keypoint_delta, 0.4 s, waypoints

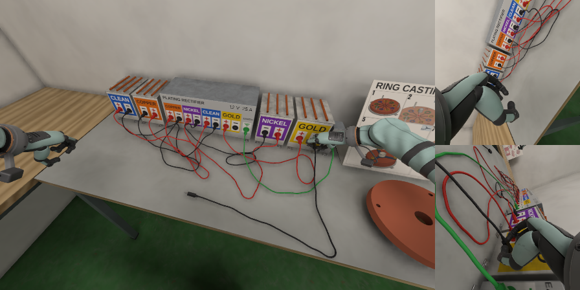R 360 457 434, -8 91 41, -94 -21 27, 3, tips 14 28 91, 16 48 91, 5 38 52. L -414 343 288, -28 96 11, -36 0 -93, 8, tips 15 -25 90, 15 -55 91, 6 -36 62. Base. Head 0 34. Camera 505, 0 72 70, 100 0 0

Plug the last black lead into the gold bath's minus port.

R501500506497498503506500500t501507497i501493496m500500500 L500500500502500504498500496t500500500i500500500m500500500 B500500500
